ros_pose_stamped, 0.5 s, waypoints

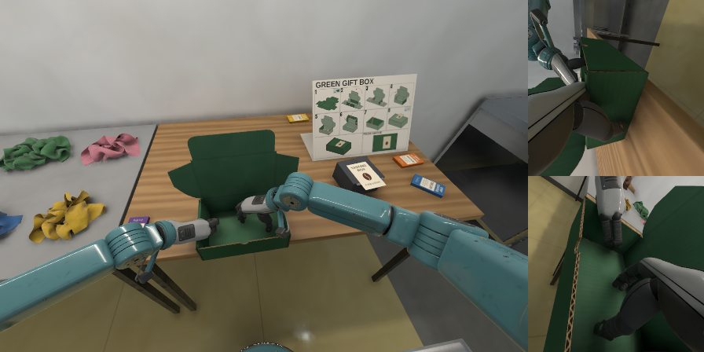R 475 -31 797, 1 1 -100, 55 84 2, 70, tips 15 2 124, 21 85 126, 4 89 125. L 483 127 805, 65 3 -76, -4 100 0, 11, tips 17 -44 123, 20 -70 124, 5 -70 124. Base. Head -8 47. Camera 143 -11 1361, 68 -10 -73, -15 -99 0
right_pose: {position: {x: 0.4747, y: -0.0312, z: 0.7967}, orientation: {x: 0.285, y: 0.959, z: 0.007, w: 0.003}}
right_gripper: {position: 0.0698}
right_thumb: {thumb_x: 0.0146, thumb_y: 0.0023, thumb_z: 0.1237}
right_index: {index_x: 0.0207, index_y: 0.0854, index_z: 0.1256}
right_middle: {middle_x: 0.0043, middle_y: 0.0888, middle_z: 0.1249}
left_pose: {position: {x: 0.4835, y: 0.1271, z: 0.8052}, orientation: {x: -0.020, y: 0.939, z: 0.006, w: 0.344}}
left_gripper: {position: 0.0113}
left_thumb: {thumb_x: 0.0166, thumb_y: -0.0437, thumb_z: 0.1227}
left_index: {index_x: 0.0204, index_y: -0.0705, index_z: 0.1243}
left_middle: {middle_x: 0.0049, middle_y: -0.0695, middle_z: 0.1241}
base: {forward: 0.0000, left: 0.0000, turn_left: 0.000}
head: {pan: -0.148, tilt: 0.820}

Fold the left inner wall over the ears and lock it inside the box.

right_pose: {position: {x: 0.4773, y: -0.0316, z: 0.7947}, orientation: {x: 0.285, y: 0.959, z: 0.006, w: -0.001}}
right_gripper: {position: 0.0675}
right_thumb: {thumb_x: 0.0152, thumb_y: 0.0064, thumb_z: 0.1242}
right_index: {index_x: 0.0212, index_y: 0.0877, index_z: 0.1256}
right_middle: {middle_x: 0.0043, middle_y: 0.0876, middle_z: 0.1251}
left_pose: {position: {x: 0.4863, y: 0.1260, z: 0.8024}, orientation: {x: -0.023, y: 0.940, z: 0.005, w: 0.341}}
left_gripper: {position: 0.0000}
left_thumb: {thumb_x: 0.0195, thumb_y: -0.0703, thumb_z: 0.1087}
left_index: {index_x: 0.0206, index_y: -0.0654, index_z: 0.1238}
left_middle: {middle_x: 0.0049, middle_y: -0.0631, middle_z: 0.1220}
base: {forward: -0.0001, left: -0.0001, turn_left: 0.000}
